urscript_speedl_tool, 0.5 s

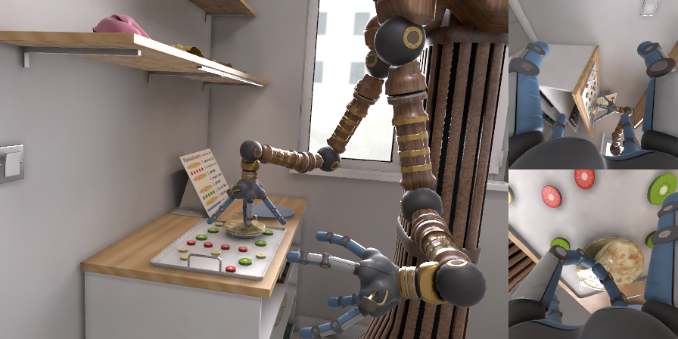R -5 449 1512, 0 100 5, -14 -6 99, 0, tips 0 -10 165, 139 0 164, 0 10 165, -139 0 163. L 152 369 842, -83 25 49, -51 -67 -53, 195, tips 0 110 179, 110 0 179, 0 -110 179, -110 0 179. Base. Camera 512, 1 16 99, 100 -5 0

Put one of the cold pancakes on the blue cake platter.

speedl(in_tool([0.000, 0.043, -0.116, 0.06, 0.01, 0.00]), a=5) # right
rq_move(255) # right
set_thumb([0.000, 0.000, 0.000]) # right
set_index([-0.019, 0.000, 0.012]) # right
set_middle([0.000, 0.000, 0.000]) # right
set_ring([0.008, 0.000, 0.004]) # right
speedl(in_tool([-0.001, 0.000, 0.000, 0.00, 0.00, 0.00]), a=5) # left
rq_move(0) # left
set_thumb([0.000, 0.000, 0.000]) # left
set_index([0.000, 0.000, 0.000]) # left
set_middle([0.000, 0.000, 0.000]) # left
set_ring([0.000, 0.000, 0.000]) # left
set_base([0.000, 0.000, 0.000])
